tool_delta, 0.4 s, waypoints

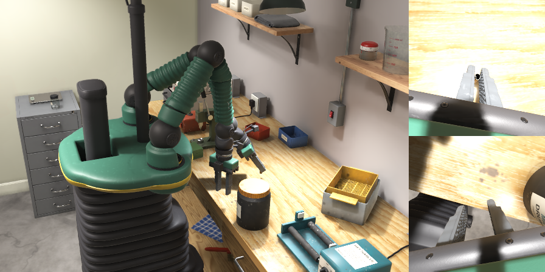R 78 993 1618, 0 100 0, 78 0 -63, 37. L 254 1006 1818, 57 82 4, 7 0 -100, 10. Base. Camera 1964, 0 42 91, 100 0 0

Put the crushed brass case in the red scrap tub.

R500500500500500500500 L542430476510500486498 B500500500
